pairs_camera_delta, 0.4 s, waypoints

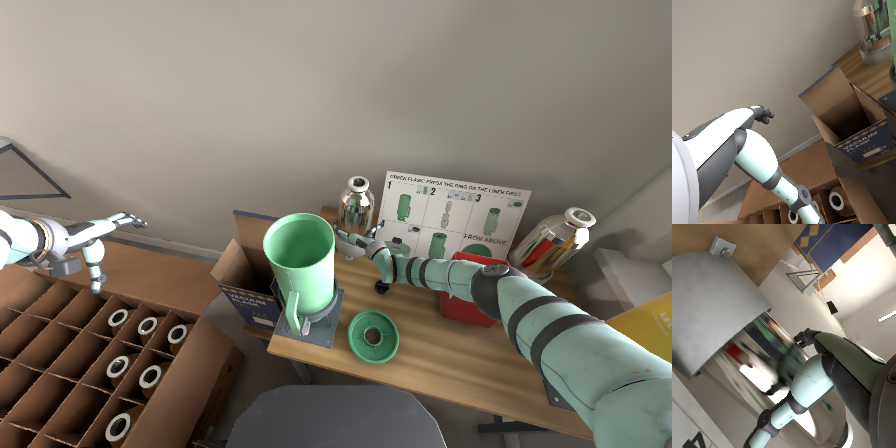R 73 -6 799, 9 -74 67, -100 -6 6, 81, tips 13 -31 89, 18 110 89, 3 111 91. L -392 62 453, 0 66 75, 0 75 -66, 81, tips 13 31 89, 18 -110 90, 3 -111 91. Base. Head 0 45. Camera 736, 0 -66 -75

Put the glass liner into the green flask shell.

R: position x=+3 y=-13 z=+11 rotation rx=-0.1 ry=+0.2 rz=+0.1 thumb thumb_x=+1 thumb_y=+0 thumb_z=+0 middle middle_x=+0 middle_y=+0 middle_z=+0 | L: position x=+0 y=+0 z=+0 rotation rx=+0.0 ry=+0.0 rz=+0.0 thumb thumb_x=+0 thumb_y=+0 thumb_z=+0 index index_x=+0 index_y=+0 index_z=+0 middle middle_x=+0 middle_y=+0 middle_z=+0 | base forward=+0 left=+0 turn_left=+0.0
